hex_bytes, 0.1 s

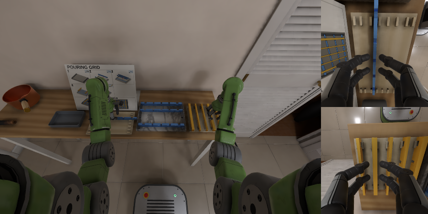R 329 652 417, 1 100 1, -100 1 1, 22, tips 18 -19 146, 18 19 146, -18 19 146, -18 -19 147. L -293 665 428, 0 100 0, -1 0 -100, 19, tips 19 17 146, 18 -18 146, -18 -18 146, -18 17 146. Base. Camera 720, 0 80 60, 100 0 0

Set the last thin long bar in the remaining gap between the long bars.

800800800800800800D2E800800800800800800800800800800800800801800824800800800D9B800800800800800800800800800800800800800800800
